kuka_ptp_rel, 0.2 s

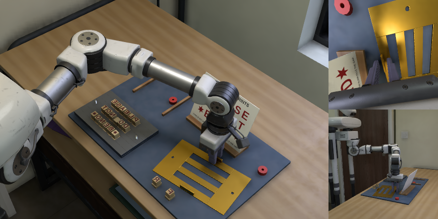R joints -17 92 96 98 89 84 11, 687 -276 24, 0 0 -100, -100 2 0, 20. Torso joints 599. Base. Camera -46 -636 1036, 56 41 -72, 59 -81 0

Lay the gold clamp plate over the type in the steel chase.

GRIP(0.0)
